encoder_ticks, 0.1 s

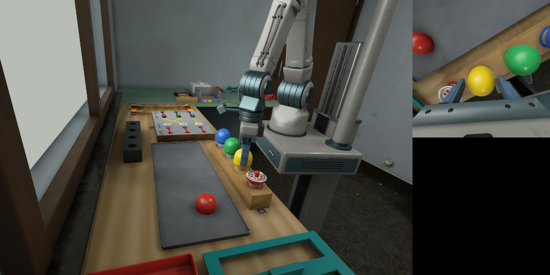R joints -41 18 2 135 -1 27 60, 312 234 98, 0 0 -100, -26 -96 1, 70. Torso joints 497. Camera 525 828 408, -13 -91 -39, -99 11 8
1580,2254,2070,3587,2031,2355,2726,70,497

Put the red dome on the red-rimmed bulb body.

1581,2236,2071,3584,2033,2376,2725,70,497
